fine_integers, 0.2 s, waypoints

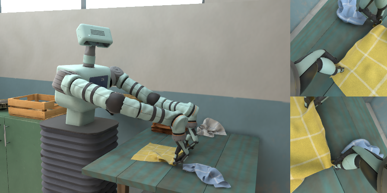R 593 -112 823, -47 -16 -87, 82 28 -50, 0, tips 11 40 104, 19 41 105, 3 37 105. L 595 80 826, -49 -5 -87, -86 20 48, 0, tips 12 -37 104, 18 -42 105, 3 -38 104. Base. Camera 919 -1264 1324, -38 91 -16, 92 39 3
59326,-11160,82293,-16177,-22564,6032,0,1068,3972,10410,1921,4089,10516,333,3662,10453,59459,8002,82560,17096,-20676,-3980,0,1200,-3741,10402,1850,-4171,10541,311,-3776,10411,0,0,0

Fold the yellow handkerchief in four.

59710,-11458,82189,-16710,-22293,5812,0,1858,7639,7971,1311,1410,8847,508,2490,9690,59365,7973,82458,17087,-20704,-3875,58,1848,-7403,7923,1388,-1423,8859,518,-2615,9641,1,-2,1
